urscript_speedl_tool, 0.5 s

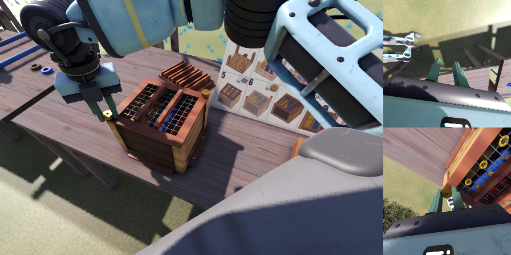R -213 316 294, -1 100 -2, 93 1 38, 23. L -503 164 43, 1 100 1, -67 0 75, 30. Base. Head -29 52. Camera 479, 0 78 62, 100 0 0

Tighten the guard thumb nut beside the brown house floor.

speedl(in_tool([0.000, 0.000, 0.000, 0.00, -0.01, 1.99]), a=5) # right
rq_move(214) # right
speedl(in_tool([0.000, 0.000, 0.000, 0.00, 0.00, 0.00]), a=5) # left
rq_move(185) # left
set_base([0.000, 0.000, 0.000])
set_head([0.00, 0.00])
